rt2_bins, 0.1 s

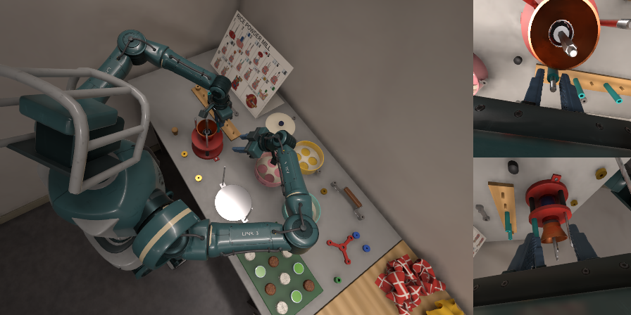R 449 -105 186, -19 68 -71, -96 -27 0, 52. L 477 31 160, 1 0 -100, 25 97 1, 25. Base. Camera 54 -354 1020, 37 23 -90, 68 -73 9

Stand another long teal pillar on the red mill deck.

0 128 128 128 128 128 128 134 128 128 142 128 128 128 197 128 128 128
